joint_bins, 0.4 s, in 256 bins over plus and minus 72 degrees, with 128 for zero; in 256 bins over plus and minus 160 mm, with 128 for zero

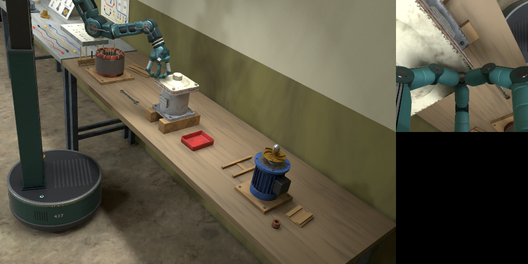R joints 33 24 85 -10 -69 -165, 489 -284 228, 0 0 -100, -68 74 -1, 10, tips 0 -13 137, 12 7 136, -12 7 137. Torso joints 834. Base. Camera -3 -1971 986, 35 79 -51, 94 -33 13

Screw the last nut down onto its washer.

119 140 106 85 97 212 0 128 130 126 125 126 126 132 126 125 128 128 128 128
